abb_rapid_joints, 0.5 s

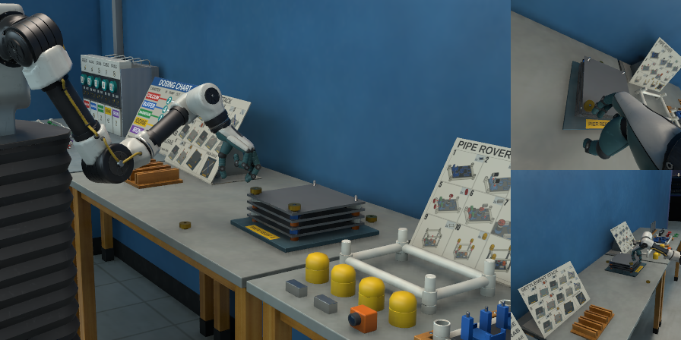R joints 22 9 96 -12 -95 42, 502 -340 147, -8 10 -99, 68 -72 -12, 49, tips 15 15 124, 23 79 125, 7 79 125, -10 41 66, -21 39 59. Torso joints 404. Base. Camera -978 -1677 615, 74 63 -22, 65 -76 0
MoveAbsJ [22.0,9.1,95.9,-11.9,-95.1,41.5], vmax, fine, tool0;
g_MoveTo 48.7;
Set_thumb [15.1,15.0,124.2];
Set_index [23.4,78.7,125.2];
Set_middle [6.6,78.7,125.0];
Set_ring [-9.7,40.8,65.7];
Set_little [-21.0,39.5,59.2];
Set_torso [403.5];
Set_base [0.0,0.0,0.0];

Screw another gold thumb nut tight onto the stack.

MoveAbsJ [13.7,12.3,105.3,2.7,-88.9,20.6], vmax, fine, tool0;
Set_thumb [15.0,14.8,124.5];
Set_index [23.5,78.6,125.2];
Set_middle [6.7,79.4,125.1];
Set_ring [-9.7,40.7,65.3];
Set_little [-20.7,39.5,59.3];
Set_base [-0.1,0.0,0.0];
